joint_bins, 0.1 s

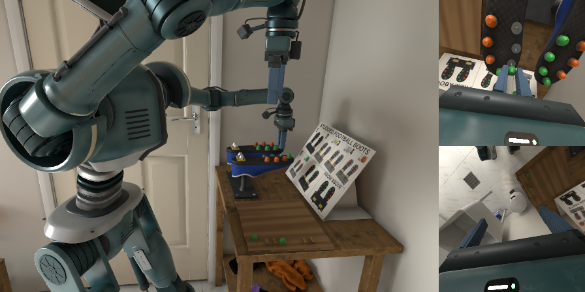R joints 129 2 -97 71 128 -97 69, 413 52 487, 0 0 -100, 0 100 0, 110. L joints 29 74 -19 76 74 -96 14, 405 589 201, 1 0 -100, -39 92 0, 17. Torso joints 438. Base. Camera 475 -613 583, -26 91 -32, 96 28 2

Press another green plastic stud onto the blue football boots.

128 128 128 128 128 128 128 255 128 128 128 128 128 128 128 0 128 128 128 128
